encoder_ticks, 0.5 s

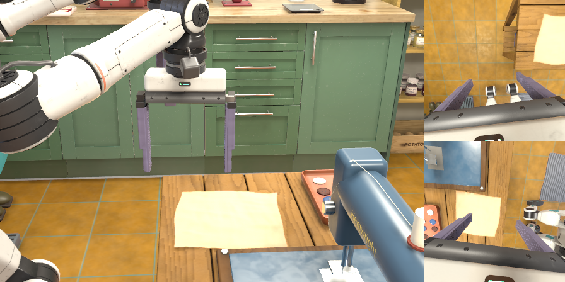R joints 101 48 -83 85 -84 106 -39, 506 -294 936, 0 0 -100, -98 21 0, 128. L joints 112 10 -95 68 111 -97 59, 507 35 964, 0 0 -100, 1 -100 0, 128. Torso joints 237. Camera 389 -1086 1325, 18 90 -40, 98 -20 0
3201,2593,1108,3015,1096,3255,1601,128,3325,2166,969,2825,3308,940,2718,128,237

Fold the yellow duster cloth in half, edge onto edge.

3168,2541,1094,2946,1067,3217,1577,105,3277,2143,970,2739,3338,972,2926,90,237
